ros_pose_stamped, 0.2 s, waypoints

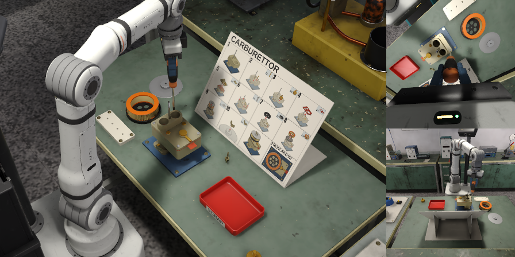R 451 166 283, -1 0 -100, 43 90 0, 31. Base. Camera -184 -829 1292, 40 55 -73, 81 -58 0
pose: {position: {x: 0.4509, y: 0.1659, z: 0.2828}, orientation: {x: -0.223, y: -0.975, z: 0.001, w: 0.003}}
gripper: {position: 0.0310}
base: {forward: 0.0000, left: 0.0000, turn_left: 0.000}

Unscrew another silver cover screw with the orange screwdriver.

pose: {position: {x: 0.4522, y: 0.1671, z: 0.2826}, orientation: {x: -0.476, y: -0.880, z: 0.006, w: 0.001}}
gripper: {position: 0.0000}
base: {forward: 0.0001, left: 0.0000, turn_left: 0.000}
